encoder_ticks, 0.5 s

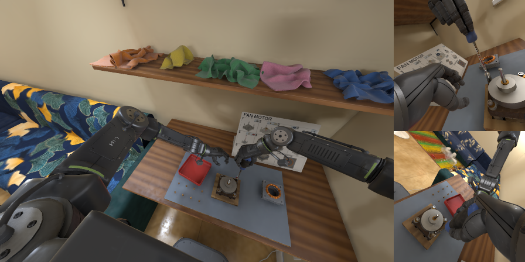R joints 82 37 -100 92 113 -54 -57, 477 -67 243, -2 -4 -100, -19 98 -3, 21, tips 13 19 104, 19 54 105, 5 53 106, -9 36 47, -18 35 43. L joints 79 28 -129 79 44 18 51, 519 20 141, -3 -42 -91, -52 78 -35, 26, tips 12 -20 104, 20 -59 106, 5 -58 105, -8 -34 55, -18 -33 50. Torso joints 841. Base. Camera 130 26 753, 66 23 -71, 33 -94 0
2978,2469,916,3097,3337,1435,1397,21,13,19,104,19,54,105,5,53,106,-9,36,47,-18,35,43,2951,2361,581,2951,2544,2248,2632,26,12,-20,104,20,-59,106,5,-58,105,-8,-34,55,-18,-33,50,841,0,0,2048

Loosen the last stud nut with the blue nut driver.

2961,2370,956,2947,3420,1183,1033,6,13,32,102,19,49,104,5,45,102,-9,35,47,-18,35,43,2952,2363,583,2954,2544,2246,2631,26,12,-20,104,20,-59,105,5,-59,105,-8,-34,56,-18,-33,49,840,0,0,2048
